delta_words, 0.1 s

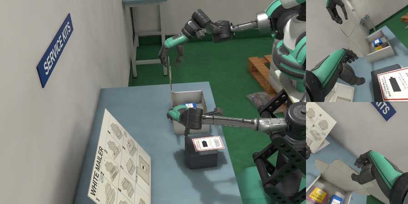R 27 669 1300, -15 99 -1, -99 -15 -8, 29, tips 15 25 124, 21 68 125, 4 68 126, -12 69 122, -28 72 110. L 55 827 1077, -9 94 33, 29 34 -89, 70, tips 15 -4 125, 21 -89 126, 4 -90 125, -13 -90 122, -28 -91 108. Base. Camera 1830, -4 55 83, 100 7 0

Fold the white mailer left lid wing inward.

R left 5 down 17 ccw 1 close 8t500504500i500495500m500494500r500495500l500495500 L left 16 down 2 away 3 ccw 1 open 1t500500500i500500500m500500500r500500500l500500500 B500500500
